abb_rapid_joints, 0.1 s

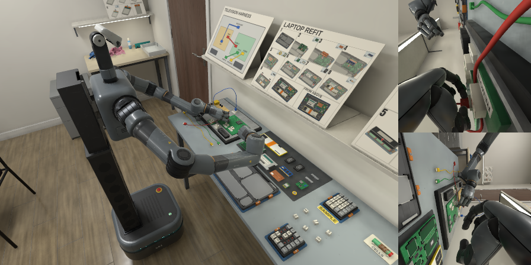R joints 21 72 -36 75 -28 57 28, 606 -338 117, 71 30 -64, -23 96 19, 8, tips 17 29 108, 25 64 109, 6 44 75, -13 41 66. L joints 43 33 -69 78 -45 -12 44, 664 -50 44, 86 -6 -50, -6 98 -21, 5, tips 14 -31 107, 25 -60 109, 6 -45 63, -14 -43 56. Torso joints 630. Base. Camera -11 -1042 877, 33 71 -62, 89 -46 -6
T_ROB_R: MoveAbsJ [20.8,72.4,-35.8,74.7,-27.9,57.1,28.0], vmax, fine, tool0;
T_ROB_R: g_MoveTo 7.9;
T_ROB_R: Set_thumb [16.7,29.1,107.6];
T_ROB_R: Set_index [25.5,63.5,109.0];
T_ROB_R: Set_middle [5.6,43.6,74.9];
T_ROB_R: Set_ring [-13.2,40.7,66.1];
T_ROB_L: MoveAbsJ [43.4,32.8,-68.7,77.9,-45.0,-11.9,43.7], vmax, fine, tool0;
T_ROB_L: g_MoveTo 4.6;
T_ROB_L: Set_thumb [14.2,-31.3,107.1];
T_ROB_L: Set_index [25.1,-59.7,109.2];
T_ROB_L: Set_middle [5.6,-44.9,63.4];
T_ROB_L: Set_ring [-13.6,-43.1,56.2];
Set_torso [630.4];
Set_base [0.0,0.0,0.0];

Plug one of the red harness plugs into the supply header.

T_ROB_R: MoveAbsJ [20.9,72.3,-35.9,74.4,-27.9,57.2,28.1], vmax, fine, tool0;
T_ROB_R: g_MoveTo 13.5;
T_ROB_R: Set_thumb [16.7,25.1,107.6];
T_ROB_R: Set_index [25.5,67.5,109.0];
T_ROB_R: Set_middle [5.6,43.6,75.0];
T_ROB_R: Set_ring [-13.4,40.7,66.2];
T_ROB_L: MoveAbsJ [43.1,32.4,-68.4,77.4,-45.3,-11.7,43.7], vmax, fine, tool0;
T_ROB_L: g_MoveTo 0.0;
T_ROB_L: Set_thumb [16.2,-36.8,104.6];
T_ROB_L: Set_index [24.6,-53.2,105.7];
T_ROB_L: Set_middle [5.6,-44.9,63.3];
T_ROB_L: Set_ring [-13.5,-43.2,56.2];
